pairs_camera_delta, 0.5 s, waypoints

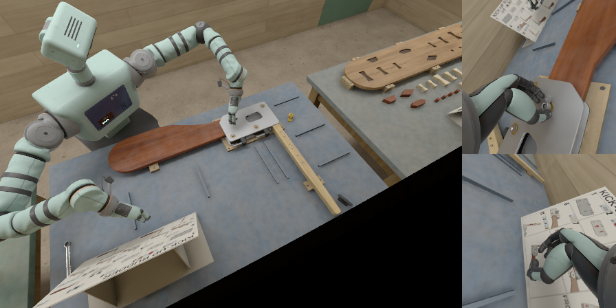R -316 221 751, 2 52 85, 96 23 -16, 8, tips 15 24 91, 14 55 92, 5 36 62. L 8 -163 1008, 3 52 85, 8 -85 52, 25, tips 13 -21 104, 18 -59 105, 3 -58 106. Base. Camera 845, -3 -52 -85

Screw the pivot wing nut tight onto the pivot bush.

R: position x=+0 y=+0 z=+1 grip=-1 thumb thumb_x=+0 thumb_y=+0 thumb_z=+0 index index_x=+0 index_y=+0 index_z=+0 middle middle_x=+0 middle_y=+0 middle_z=+0 | L: position x=+9 y=-11 z=-22 rotation rx=-14.7 ry=-10.1 rz=-9.6 grip=+1 thumb thumb_x=+0 thumb_y=+0 thumb_z=+0 index index_x=+0 index_y=+0 index_z=+0 middle middle_x=+0 middle_y=+0 middle_z=+0 | base forward=+0 left=+0 turn_left=+0.0
